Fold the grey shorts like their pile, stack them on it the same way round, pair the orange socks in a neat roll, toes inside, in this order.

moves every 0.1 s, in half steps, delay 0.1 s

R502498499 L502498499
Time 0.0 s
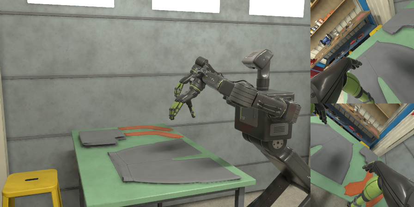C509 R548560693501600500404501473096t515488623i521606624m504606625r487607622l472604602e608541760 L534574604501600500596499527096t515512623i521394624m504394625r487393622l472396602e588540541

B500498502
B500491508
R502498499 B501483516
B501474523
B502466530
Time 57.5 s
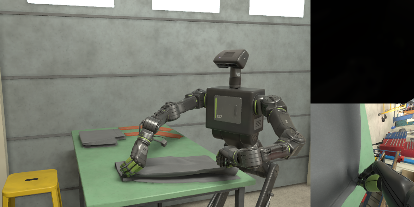C509 R471621538431572508523533408000t518544625i522556627m504548626r488547622l473549609e521572627 L576616543487581557519558421000t517453622i522441626m503445624r488449622l473447609e640590542

R502498503501500502500 L503520498508498502500
R501500506503500501500 L502518499508498502500
L503514501506498501500e490498499
L501506502503500501500
hold
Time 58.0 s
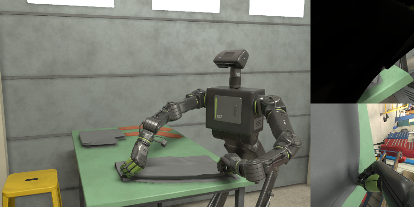C509 R471621538430571509523534409000t518544625i522556627m504548626r488547622l473549609e522572626 L577621542484577562519564426000t516453622i522441626m503445624r488449622l473447609e638591543

hold
hold
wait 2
R501498506
hold
hold
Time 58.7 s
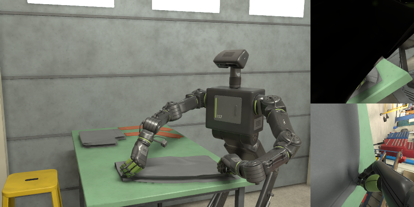C509 R471621538430571509523534409000t518544625i522556627m504548626r488547622l473549609e522572626 L576621542485577562518564426000t516453622i522441626m503445624r488449622l473447609e637591543

hold
hold
R501498502497500502500 L501498502496500500500t503474485
R502496499494502501500t501526487i498480492m501493495r500502500l499502500 L503496501492498498500t502483491i498517493m501504498r500498500l499497500
R502496499493502500500t499505496i499495497m500505499r500507500l499507500 L503494501492498498500t500500499i499506497m501498500r500493500l500494500
R504496500t497496499i497499498m500506499r500506499l500506500 L502494499492498498500t499513502i499498499m500494501r500492499l499492500
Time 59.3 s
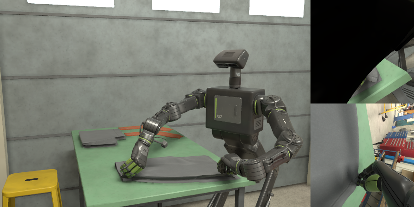C509 R471621537430571508522531408000t519544624i527555627m505550626r488549622l472552609e521573627 L577621541485579559520561423000t516454622i522441626m504444624r488446622l472444609e639590542

R504496500496500500500t496485500i495510499m499517501r500517501l500514500 L503494498492498498500t499518503i499494499m500490501r500492499l500491500
R505494497493500500500t497490501i497504499m499509500r500507500l500506500 L503494498492498498500t499517503m500493501r500493500l500493500
R502494499493502500500t499485500i498511499m500512499r500508499l499511500 L502494499492498498500t499511501i500493500m500493500r500491501l500492500
R503494501493502500500t500495500i499504500m500503499r500504499l500506500 L499492498491498496500i500495500l500493500
R501494502494500501500t501492500i500508500m500507500r500510500l501509500 L502492499491500496500t500505500i500494501m500494500r500493500l500492500
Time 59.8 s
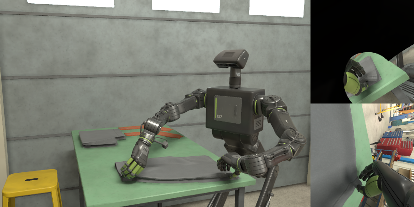C509 R472620536430571504521526406024t515527624i520566625m504566625r488563621l472567609e519574628 L577620539486584552522554419026t515474624i521433625m504433625r488433622l472431609e641588541

R501494502494500501500i501505500l501507500 L502492499492500498500t500504500i500495500m500495500r500495500
R504494502493502500500t500493500i501507500m500507500r500509500l500508500 L501490497492498498500t500506500i500494500m500494500r500494500l500494500
R502494503493502500500r500505500 L501490497492498498500
R500492504493504497500t500495500i500505500m500505500r500505500l500504500 L503488498489494497500t500504500i500496500m500496500r500496500l500496500
R499488503494508494500t500496500m500504500r500503500l500503500 L503486498488490496500t500503500i500497500m500497500r500497500l500497500
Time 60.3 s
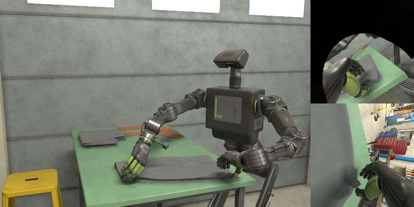C509 R472620535431572501519521404040t515519624i521574625m504574625r488575621l472577609e516575631 L578618538487589544525546415041t515481624i521425625m504425625r488425622l472423609e644586541

R500482504492510491500 L502482496485486495500
R503480505493512488500t500498500i500502500m500502500r500502500l500502500 L500480496485484495500t500502500i500498500m500498500r500498500l500498500
R501478506494512490500 L498476497485484495500i500499500
R502474503494512490500t500498500i500502500m500501500r500502500l500502500 L498474497485484495500t501502500i500499500r500498500l500498500
R503472505493512488500r500501500 L496472498487484494500m500499500r500499500
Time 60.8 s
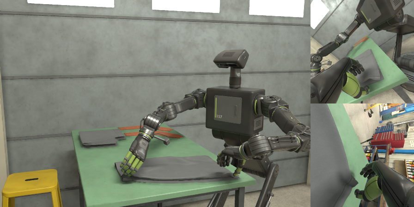C509 R473615536438578504510513401047t515516624i521578625m504578625r487578621l472580610e516572631 L578613536487594530540533414046t515484624i521422625m504422625r488422622l472420609e652583539

R504472507493514485500e501478497 L494472501487482494500
R502472508492516484500 L490472504486480492500
R504470510490520480500 L488472503485478491500
R507470515491520477500 L485472502487474490500e509472495
R507466519492520479500 L480470503487474490500
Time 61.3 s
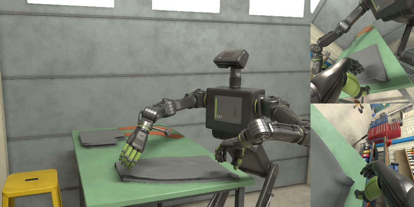C509 R474608537453588507496505400048t515515624i521578625m504578625r487579621l472581610e515568632 L575607535491598515558518421047t515484624i521422625m504421625r488421622l472419609e656577538

R508464521492520479500 L476468503487476490500
R511464521492520479500 L474468504487476490500
R512464523492520479500 L470468504487474490500
R510466524490520480500 L473470505488476491500
R506478517494512487500 L483480506492486495500
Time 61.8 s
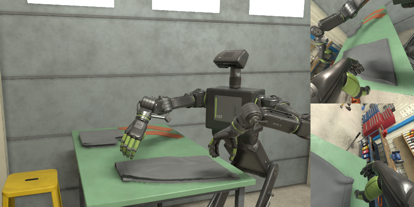C509 R478599542472596506477500403048t515515624i521578625m504578625r487579621l472581610e509565637 L568599534499600501577502436048t515484624i521422625m504421625r488421622l472419609e653571537

hold
R504496502
L500498500
hold
hold
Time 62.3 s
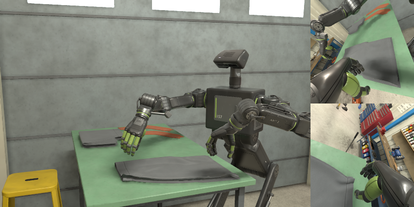C509 R478598543474596506476500403048t515515624i521578625m504578625r487579621l472581610e509565637 L567598534500600500578501437048t515484624i521422625m504421625r488421622l472419609e653570537

hold
R499498503
hold
R501498502
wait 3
B500501497
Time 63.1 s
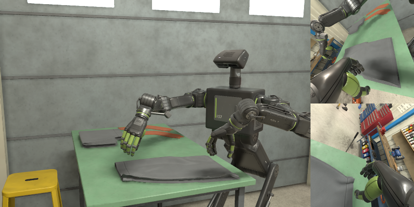C509 R478598543474596506476500403048t515515624i521578625m504578625r487579621l472581610e509565637 L567598535500600500578501437048t515484624i521422625m504421625r488421622l472419609e653570537

B502506487
B504512473
B506518459
B508523447
L503498501 B510527438
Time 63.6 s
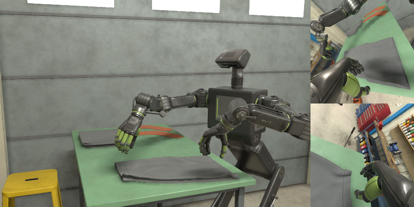C509 R469598553475596509465500406048t515515624i521578625m504578625r487579621l472581610e511565643 L556598534500600500570501428048t515484624i521422625m504421625r488421622l472419609e641570527

R501498502 B511529431
B511531427
B511531427
B512530429
B511528435
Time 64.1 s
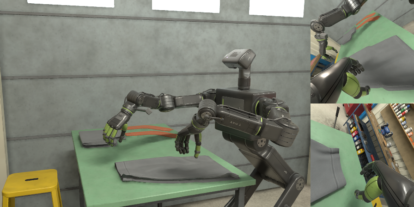C509 R452598580479596516441500419048t515515624i521578625m504578625r487579621l472581610e517565655 L532598538500600501548501412048t515484624i521422625m504421625r488421622l472419609e612570509

B509526441
B507521451
B505515464
B503509479
B501504491
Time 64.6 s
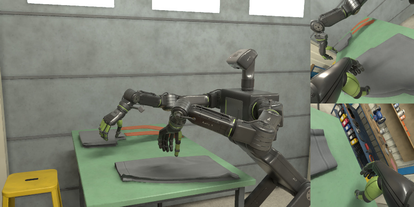C509 R446598598482596519429500430048t515515624i521578625m504578625r487579621l472581610e522565662 L518598544500600501533501406048t515484624i521422625m504421625r488421622l472419609e592570502

hold
hold
hold
hold
R503498498499502498500 L493498500500494500500
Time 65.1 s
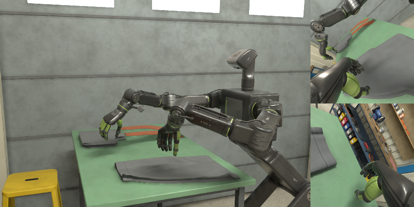C509 R446598598482596519428500430048t515515624i521578625m504578625r487579621l472581610e522565662 L517598544500600501533501405048t515484624i521422625m504421625r488421622l472419609e592570502

R506498494496502498500 L485498498500486500500
R507498493495504496500 L480498498502482499500
R507500493495504496500 L477498497502480499500
R508500490493504497500 L475498497500476500500
R510500489493506497500 L474498495502474499500
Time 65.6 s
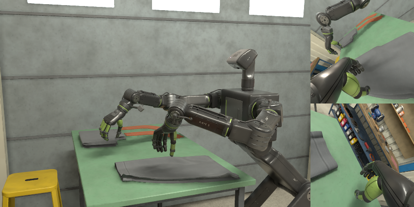C509 R447599596485598515426500433048t515515624i521578625m504578625r487579621l472581610e522565660 L512598543501600501549501413048t515484624i521422625m504421625r488421622l472419609e590570502

R509502488494506494500 L471498494502472499500
R510502487494506494500 L469500496502472499500
R510504487492506495500 L466502495502470499500
R510506487492506495500 L465502496500470500500
R510506487491506494500 L466502498499468498500
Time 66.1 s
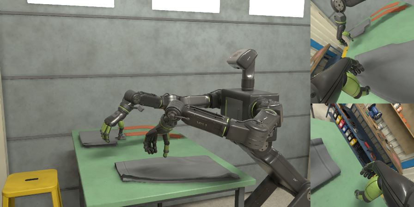C509 R450600591491599510422499437048t515515624i521578625m504578625r487579621l472581610e523566658 L502599541502600503571501429048t515484624i521422625m504421625r488421622l472419609e588570504

R510508487491506494500 L466502498502468499500
R512508485492506495500 L463502497502466499500e483490510
R513508483492506495500 L463504497502466499500
R511508484491506494500 L465504496502466499500
R510510487491508494500 L465506496502466499500
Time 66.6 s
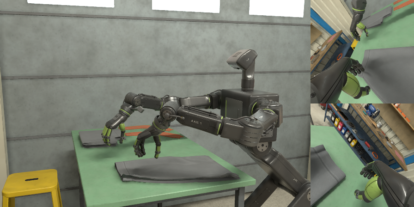C509 R453603586497600503419500442048t515515624i521578625m504578625r487579621l472581610e524568655 L492601539503600506589500455048t515484624i521422625m504421625r488421622l472419609e583568507

R510510487494506494500 L464508499500470500500
R512512485494504494500 L464510499500472500500
R512514485493504497500 L467512499503474501500
R512516485493504497500 L469516500503474501500
R512516488496504498500 L469520503500476500500
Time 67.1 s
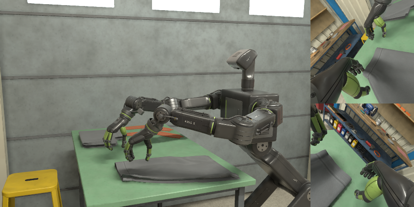C509 R455607581502600497416500446048t515515624i521578625m504578625r487579621l472581610e524571653 L482605538502600508598500481048t515484624i521422625m504421625r488421622l472419609e578568511

R512516488496504498500 L471522502500478500500
R512518488494504499500 L472524501501480502500
R510518489494504499500 L473522502501482502500
R508516490496504498500 L476520503500482500500
R509514492496502498500 L479520504500484500500
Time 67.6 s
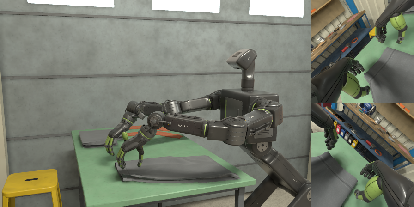C509 R458613577504600493414500449048t515515624i521578625m504578625r487579621l472581610e525574652 L474612538500600510600500500048t515484624i521422625m504421625r488421622l472419609e573570517

R509514492496502498500 L482518504501486502500
R507510496 L486514504501488502500
R505504497 L492508502500492500500
hold
hold
